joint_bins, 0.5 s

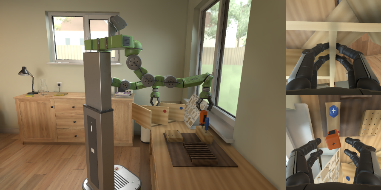R joints 39 40 35 27 45 -127 -130, 540 -566 980, 0 1 -100, -72 70 1, 62, tips 19 -39 146, 18 39 147, -18 39 147, -18 -39 147. L joints -33 6 56 41 46 -128 20, 494 -69 912, -1 0 -100, -52 85 0, 8, tips 18 10 146, 18 -14 146, -18 -14 146, -18 10 146. Torso joints 765. Base. Camera -745 -1135 1362, 69 69 -20, 71 -70 1

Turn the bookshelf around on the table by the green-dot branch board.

128 127 129 129 128 128 128 126 128 128 128 128 128 128 128 128 128 128 128 128 127 124 139 121 128 130 171 0 128 128 128 128 128 128 128 128 128 128 128 128 128 128 128 128
